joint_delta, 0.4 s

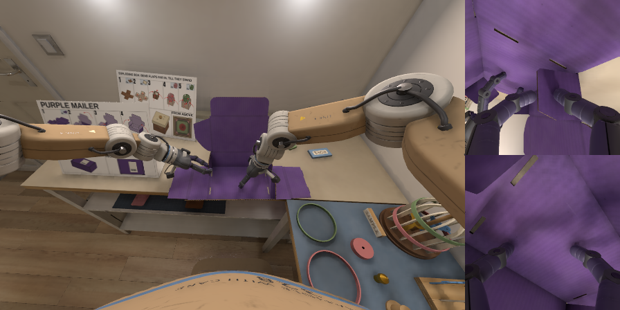R joints 96 4 -124 82 -46 1 35, 444 -68 819, 16 17 -97, -71 70 1, 71, tips 0 -44 146, 0 43 146. L joints 88 34 -120 88 -14 15 6, 467 98 864, 17 -71 -69, 83 48 -28, 21, tips 0 23 144, 0 -15 143. Torso joints 497. Base. Head 0 49. Camera 97 2 1364, 66 0 -75, 0 -100 0

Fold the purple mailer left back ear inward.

R488492493488503493499504t500499500i500503502 L478390563360392571732479t500479494i500523492 B500500500
